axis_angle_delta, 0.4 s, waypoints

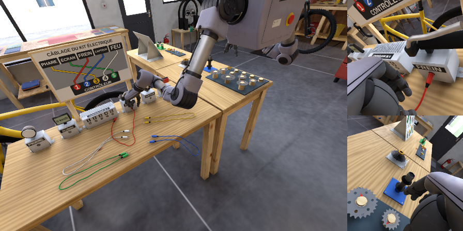R 400 -330 214, 0 2 -100, 100 0 0, 96, tips 15 -12 123, 26 105 124, 5 106 125, -16 106 122, -40 102 103. L 393 528 97, 1 -2 -100, -60 -80 1, 22, tips 15 -28 124, 22 -66 126, 5 -65 126, -11 -40 66, -27 -38 59. Base. Camera -460 742 672, 67 -39 -63, -55 -83 -7

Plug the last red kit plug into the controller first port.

left position: 0.0 0.0 0.0; rotation: -0.07 0.01 1.00 0.1; thumb: 0.0 0.0 0.0; index: 0.0 -0.1 0.0; ring: 0.0 0.0 0.0; little: 0.0 0.0 0.0
base: 1.4 4.6 0.6
